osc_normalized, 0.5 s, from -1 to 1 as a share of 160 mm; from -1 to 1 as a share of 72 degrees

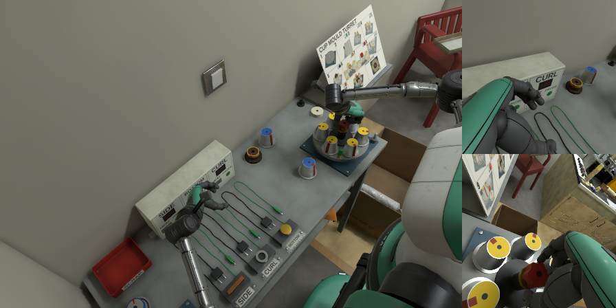R 398 -454 124, 0 1 -100, -37 -93 -1, 29, tips 16 17 124, 14 77 125, 6 44 74, -10 41 64, -22 39 58. L 555 71 163, -25 -66 -71, -94 35 0, 54, tips 15 -12 125, 24 -81 126, 7 -81 125, -10 -40 66, -22 -39 59. Base. Camera 145 384 1000, 45 -43 -78, -77 -63 -10

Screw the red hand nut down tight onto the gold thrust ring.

[-0.001, -0.004, -0.001, -0.002, -0.015, 0.816, 0.40, 0.000, 0.000, 0.000, 0.000, 0.000, 0.000, 0.000, 0.000, 0.000, 0.000, 0.002, 0.008, 0.000, 0.000, 0.000, 0.000, 0.000, 0.000, 0.000, 0.000, 0.000, -0.13, 0.000, 0.000, 0.000, 0.000, 0.000, 0.000, 0.000, 0.000, 0.000, 0.000, 0.000, 0.000, 0.000, 0.000, 0.000, 0.000, 0.000, 0.000]
